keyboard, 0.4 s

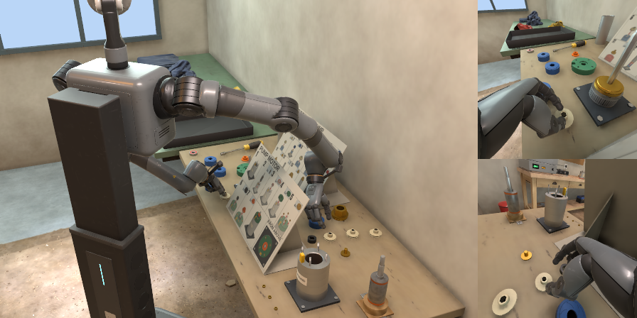R 287 1008 1381, 38 90 -20, -59 8 -80, 24, tips 17 18 124, 26 74 125, 6 44 75, -13 40 67. L -91 1048 1650, 53 84 6, 28 -11 -95, 4, tips 17 -32 122, 25 -60 123, 6 -44 73, -13 -40 65. Base. Camera 1857, -1 48 88, 100 2 0

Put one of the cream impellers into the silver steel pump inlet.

R> x1 L> d5 f7 z9 thumb -1 10 3 index 1 -11 3 middle 0 0 3 ring 0 0 2
